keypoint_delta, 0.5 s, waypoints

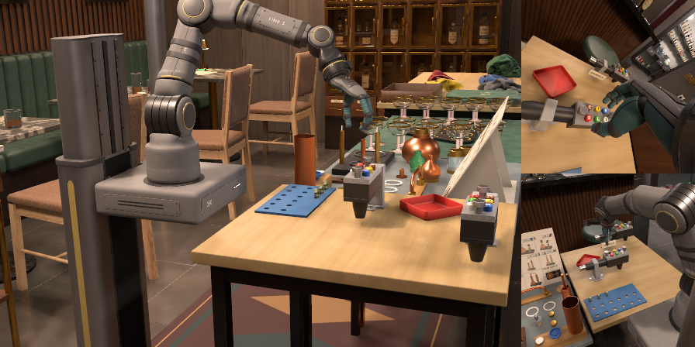R 215 277 1488, 1 100 0, 58 -1 -82, 40, tips 13 14 105, 20 66 105, 5 66 105. Base. Camera 488, -1 25 97, 100 3 0

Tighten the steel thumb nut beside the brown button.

R462478515487500498509501503t500497500i500502500m500502500
